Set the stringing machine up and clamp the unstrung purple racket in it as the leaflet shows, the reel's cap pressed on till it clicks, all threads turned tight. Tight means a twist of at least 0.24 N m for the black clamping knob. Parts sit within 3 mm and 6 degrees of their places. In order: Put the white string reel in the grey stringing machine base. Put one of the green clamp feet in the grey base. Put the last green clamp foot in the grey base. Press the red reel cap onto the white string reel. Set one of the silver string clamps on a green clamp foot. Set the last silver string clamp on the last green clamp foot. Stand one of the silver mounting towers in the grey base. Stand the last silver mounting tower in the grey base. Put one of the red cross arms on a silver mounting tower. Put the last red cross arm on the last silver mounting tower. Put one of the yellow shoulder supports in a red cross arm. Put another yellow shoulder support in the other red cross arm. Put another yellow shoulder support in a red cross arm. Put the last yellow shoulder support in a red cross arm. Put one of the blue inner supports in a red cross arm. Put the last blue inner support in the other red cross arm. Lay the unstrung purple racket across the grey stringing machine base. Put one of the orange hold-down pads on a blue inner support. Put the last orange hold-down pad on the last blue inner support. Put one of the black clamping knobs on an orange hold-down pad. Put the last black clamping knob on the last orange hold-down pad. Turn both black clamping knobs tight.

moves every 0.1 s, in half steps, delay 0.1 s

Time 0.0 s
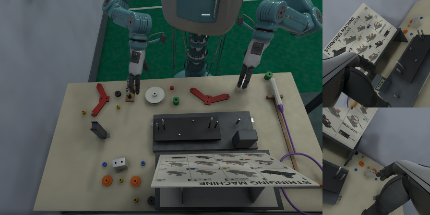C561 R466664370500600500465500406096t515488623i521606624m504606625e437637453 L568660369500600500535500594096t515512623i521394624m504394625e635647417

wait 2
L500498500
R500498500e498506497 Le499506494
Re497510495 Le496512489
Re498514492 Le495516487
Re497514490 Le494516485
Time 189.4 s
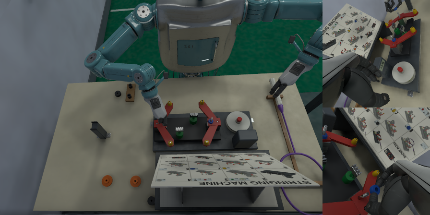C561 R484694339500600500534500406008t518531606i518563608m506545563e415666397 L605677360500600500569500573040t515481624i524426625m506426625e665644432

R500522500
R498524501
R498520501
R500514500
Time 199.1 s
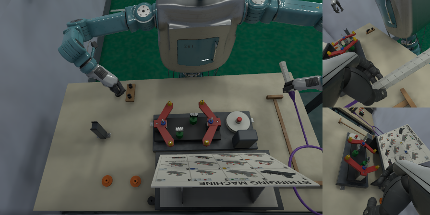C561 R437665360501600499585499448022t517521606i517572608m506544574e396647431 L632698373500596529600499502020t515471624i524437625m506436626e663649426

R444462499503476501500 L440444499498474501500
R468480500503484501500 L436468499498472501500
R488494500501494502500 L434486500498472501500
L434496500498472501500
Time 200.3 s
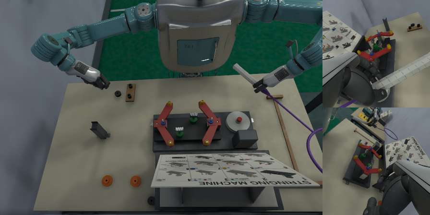C561 R425657360500600500593500464022t517521606i517572608m506544574e398648423 L590685369485596523582499558020t515471624i524437625m506436625e663645425

L412500483500470500500
L409500489500472500500
L407500493497472499500
L405500498497470499500
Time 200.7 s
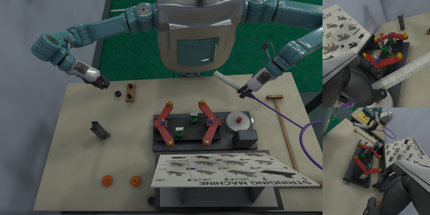C561 R425656360500600500593500464022t517521606i517572608m506544574e398647423 L571685365480596520568499573020t515471624i524437625m506436625e658644412

L402500500498470501500
L402500500498472501500e429480414
L402498502500472500500
L411498502500472500500
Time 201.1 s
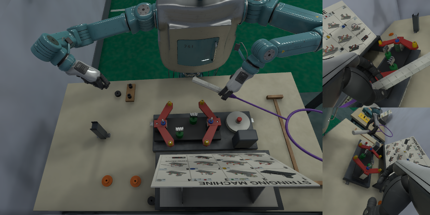C561 R425657360500600500593500464022t517521606i517572608m506544574e398648423 L551685364477596515552499586020t515471624i524437625m506436625e646641395

L420498501498476501500
L435500502498480501500
L448500502500484500500
L470500501
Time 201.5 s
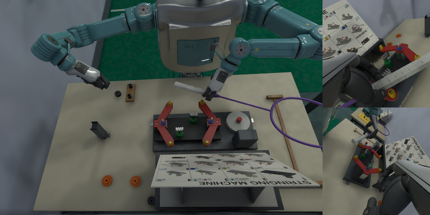C561 R425657360500600500593500464022t517521606i517572608m506544574e398648423 L534685364474596510536500593020t515471624i524437625m506436625e629639381

hold
hold
L501500502
hold
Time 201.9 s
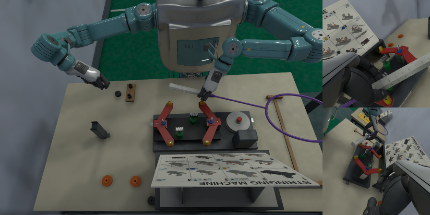C561 R425656360500600500593500464022t517521606i517572608m506544574e398648423 L530685364474596510532499595020t515471624i524437625m506436625e624639378

L500500500499500498500
B500499500
B500494503
B499485508
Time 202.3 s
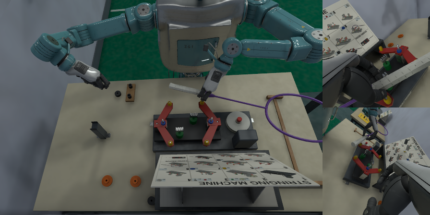C561 R425656360500600500593500464022t517521606i517572608m506544574e397648423 L530685364474596509532499595020t515471624i524437625m506436625e624639378

B499474513
B499464517
B499455521
B499447525
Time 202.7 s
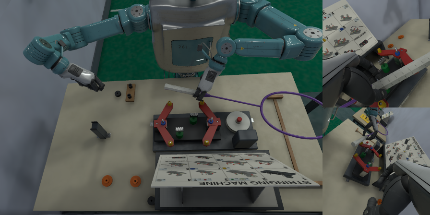C561 R419656356500600500594500467022t517521606i517572608m506544574e389648419 L523685365474596508529500596020t515471624i524437625m506436625e617639382

B499441528
B499438530
B499436532
B499435532
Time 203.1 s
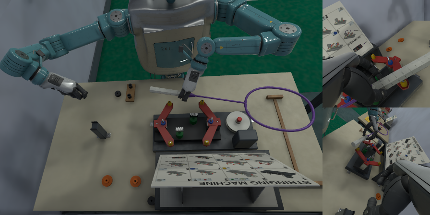C561 R402656347500600500597500475022t517521606i517572608m506544574e368648407 L506685365473596506521500598020t515471624i524437625m506436625e598639390

Lt504472489i497514496m500515493 B499435531
B499438530
B500443528
B500450525
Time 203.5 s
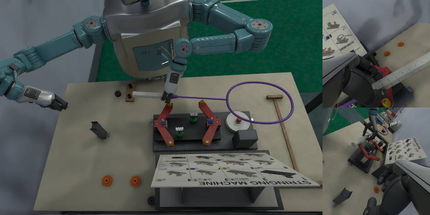C561 R386657335500600500599500485022t517521606i517572608m506544574e345648391 L487685363473596503511499599020t515471624i524437625m506436625e576639397

B499457521
B499466516
B499476512
B499487507
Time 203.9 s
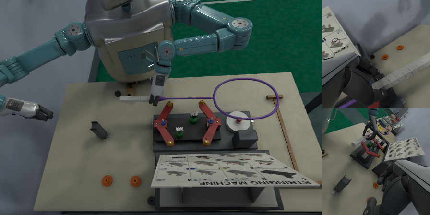C561 R375657326500600500600500492022t517521606i517572608m506544574e331648379 L475685360473596502504499600020t515471624i524437625m506436625e561639400

hold
hold
hold
hold
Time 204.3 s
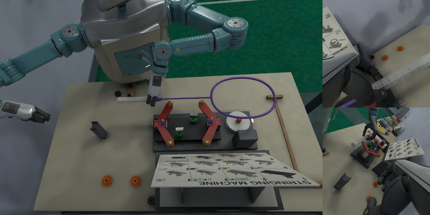C561 R374656325500600500600500493022t517521606i517572608m506544574e329648377 L473685360473596501503500600020t515471624i524437625m506436625e559639401

hold
hold
hold
L480500493501500502500
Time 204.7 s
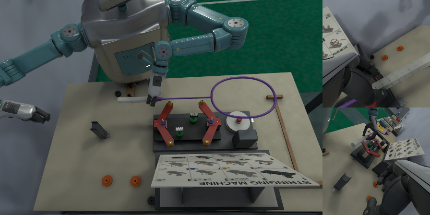C561 R374656325500600500600500493022t517521606i517572608m506544574e329648377 L473685360473596501503499600020t515471624i524437625m506436625e559639401

L455500486502498503500
L435500479502498503500
L424500474500498504500
L414498470501498506500e425498453
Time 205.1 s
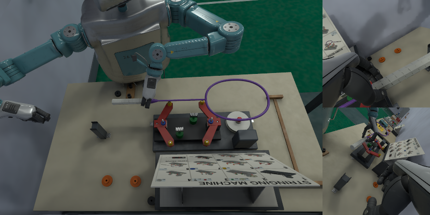C561 R374657325500600500600500493022t517521606i517572608m506544574e329648377 L465685357471596502502498600020t515471624i523437625m506436625e552639395

L406498468501498506500e417496455
L402500468
L402500468
L402498468
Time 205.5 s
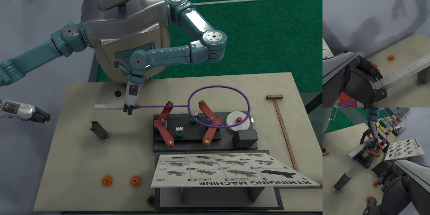C561 R374656325500600500600500493022t517521606i517572608m506544574e329647377 L446685351467594503501497600020t515471624i523437625m506436625e535639385

L404498469498498501500e400496478
L410500470
L421500473
L435500479
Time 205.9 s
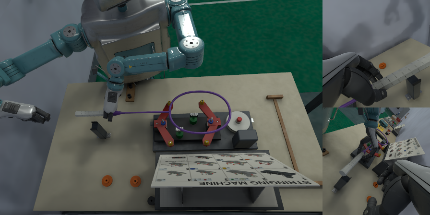C561 R374657325500600500600500493022t517521606i517572608m506544574e329648377 L426685344467594503500497600020t515471624i523437625m506436625e514640380

L449498483
L471498489
L491498496500498500500
hold
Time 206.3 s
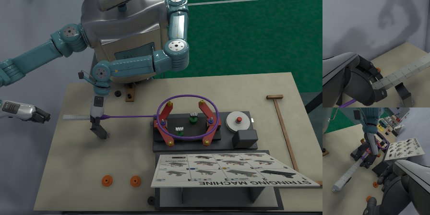C561 R374657325500600500600500493022t517521606i517572608m506544574e329648377 L415685340467594503500497600020t515471624i523437625m506436625e503641380

hold
L500500500
L499510498
L499524498501498497500
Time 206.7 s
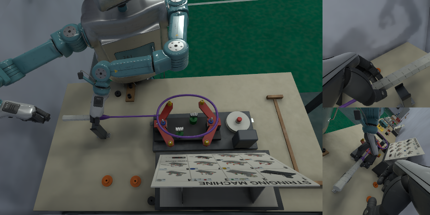C561 R374656325500600500600500493022t517521606i517572608m506544574e329648377 L415685340466594502500497600020t515471624i523437625m506436625e503641380

L499536498503498496500
L499542498503498498500e493516499
L499542498503500498500e496514500
L500536500e497522499
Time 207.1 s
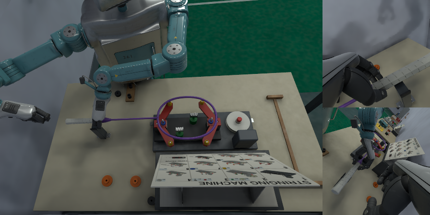C561 R374657325500600500600500493022t517521606i517572608m506544574e329648377 L414693340467594504498495600020t515471624i523437625m506436625e502644379

L500524500e500524500
L500510500
hold
hold
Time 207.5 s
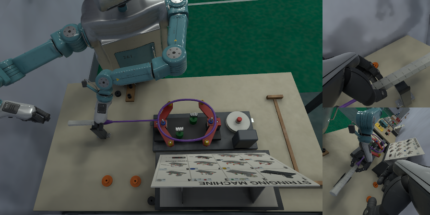C561 R374656325500600500600500493022t517521606i517572608m506544574e329648377 L414697340468595504499495600020t515471624i523437625m506436625e501648379

hold
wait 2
L503500501
hold
hold
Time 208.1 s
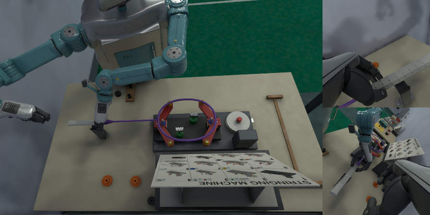C561 R374657325500600500600500493022t517521606i517572608m506544574e329648377 L415697340468595504499495600020t515471624i523437625m506436625e501648379

hold
L498510501498500501500
L498520501497500502500e503526501
L500526500497500502500e503536501
